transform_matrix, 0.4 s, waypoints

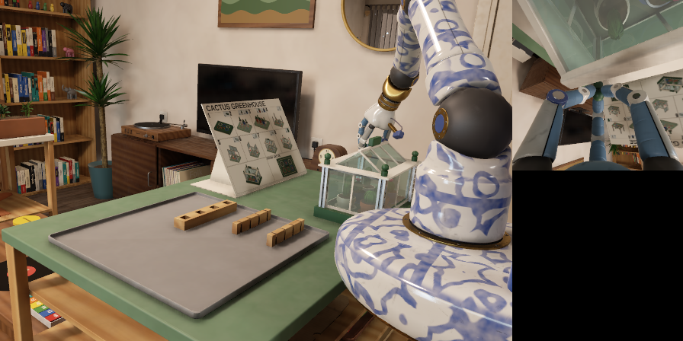R 434 -528 171, 44 -24 -87, 79 56 25, 10, tips 0 -11 145, 11 8 145, -11 7 145. Base. Camera -59 727 410, 56 -79 -25, -80 -59 6
matrix: -0.428 0.789 0.441 0.434 0.792 0.562 -0.237 -0.528 -0.435 0.248 -0.866 0.171; gripper: 0.010; thumb: 0.000 -0.011 0.145; index: 0.011 0.008 0.145; middle: -0.011 0.007 0.145
base: 0.000 0.000 0.000

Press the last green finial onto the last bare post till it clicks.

matrix: -0.429 0.790 0.438 0.435 0.794 0.561 -0.235 -0.528 -0.431 0.247 -0.868 0.178; gripper: 0.023; thumb: 0.000 0.013 0.128; index: -0.019 -0.011 0.119; middle: 0.019 -0.011 0.119
